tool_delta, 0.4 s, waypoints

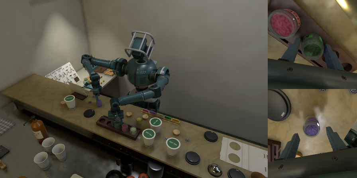R -335 964 1233, 0 100 1, -4 -1 100, 64. L -149 1002 953, 1 100 0, -100 1 -5, 56. Base. Camera 1063, -1 58 81, 100 2 0

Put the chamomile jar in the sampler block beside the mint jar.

R500500500 L492467447500500500508 B500500500
